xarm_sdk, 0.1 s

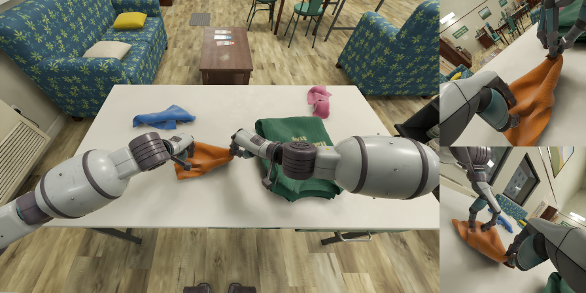R 559 -61 869, 30 28 -91, 68 61 41, 0, tips 20 49 154, 31 63 155, 6 62 153. L 553 130 823, 2 -1 -100, -97 25 -2, 26, tips 22 -35 153, 29 -83 155, 6 -80 154. Base. Head 0 55. Camera 192 0 1422, 57 0 -82, 0 -100 0
right.set_servo_cartesian([559.5, -60.9, 869.2, 155.6, -0.4, 131.8])
right.set_gripper_position(0)
right.move_thumb(20.1, 49.0, 153.6)
right.move_index(31.5, 62.8, 155.0)
right.move_middle(6.4, 62.0, 153.4)
left.set_servo_cartesian([553.1, 129.9, 822.5, -178.6, -0.1, -104.6])
left.set_gripper_position(184)
left.move_thumb(21.6, -35.2, 153.3)
left.move_index(29.5, -82.7, 155.0)
left.move_middle(5.6, -80.1, 154.5)
base.move(0.0, 0.0, 0.0)
head.move(0.0, 55.0)

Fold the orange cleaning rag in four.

right.set_servo_cartesian([559.7, -60.8, 869.4, 155.6, -0.4, 131.8])
right.move_thumb(23.5, 67.4, 147.3)
right.move_index(29.3, 49.2, 149.4)
right.move_middle(6.6, 58.3, 151.5)
left.set_servo_cartesian([550.0, 130.9, 820.5, -178.7, -0.2, -104.6])
left.set_gripper_position(128)
left.move_thumb(21.5, -38.3, 153.3)
left.move_index(29.5, -76.7, 154.9)
left.move_middle(5.6, -75.1, 154.5)
base.move(-0.1, -0.1, 0.0)
head.move(0.0, 54.9)
